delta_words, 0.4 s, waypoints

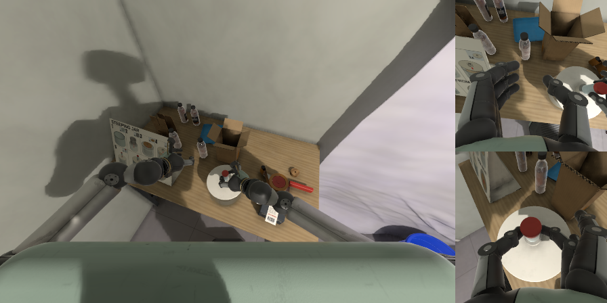R -9 642 320, -51 64 58, 76 1 65, 23, tips 0 -20 143, 23 77 145, 0 20 146, -23 77 145. L -190 563 372, 20 69 69, 96 1 -29, 40, tips 0 29 145, 23 -28 146, 0 -28 146, -23 -28 147. Base. Head 0 54. Camera 851, 0 81 58, 100 0 0

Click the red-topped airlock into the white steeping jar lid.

R right 1 down 3 tipnear 1 tipright 1 close 15t500513495i500500500m500478491r500501500 L away 1 open 1t500500500i500500500m500500500r500500500 B500500500
